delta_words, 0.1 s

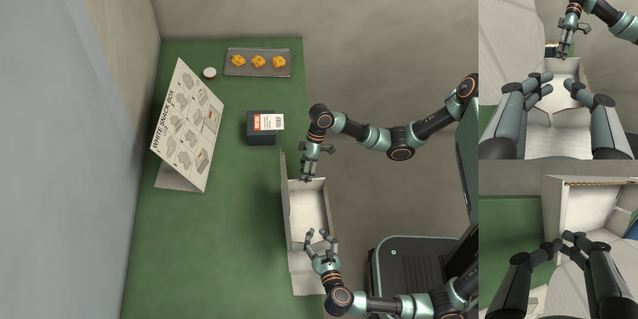R 139 1502 916, -24 86 -45, 14 -43 -89, 0, tips 0 -2 141, 12 14 148, -12 8 147. L 165 1473 680, -17 13 98, 98 10 16, 15, tips 0 17 146, 12 -15 146, -12 -15 147. Base. Camera 2368, -5 83 55, 100 6 0

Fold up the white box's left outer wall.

R right 2 down 22 near 3 tipaway 1 tipright 2t500498501i500489496m500493497 L right 16 down 6 near 27 tipaway 2 ccw 8 tipright 1 open 3t500502500i500497501m500498500 B500500500
